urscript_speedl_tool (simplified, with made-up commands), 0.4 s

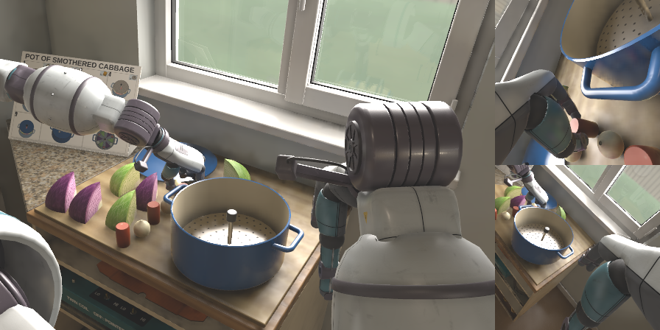R 143 377 462, 0 100 1, 11 -1 99, 119, tips 21 -14 152, 30 130 154, 6 130 154. L -121 606 957, -10 94 33, -96 0 -27, 13, tips 22 -34 153, 23 -81 155, 9 -54 82. Base. Camera 672, 4 48 88, 100 -9 0

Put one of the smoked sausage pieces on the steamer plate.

right: speedl(in_tool([0.000, 0.000, 0.000, 0.00, 0.00, 0.00]), a=5)
right: rq_move(0)
right: set_thumb([0.000, 0.000, 0.000])
right: set_index([0.000, 0.000, 0.000])
right: set_middle([0.000, 0.000, 0.000])
left: speedl(in_tool([-0.002, -0.024, -0.193, -0.04, 0.00, -0.12]), a=5)
left: rq_move(255)
left: set_thumb([0.000, 0.000, 0.000])
left: set_index([-0.001, 0.002, 0.001])
left: set_middle([0.000, -0.002, -0.002])
set_base([0.000, 0.000, 0.000])
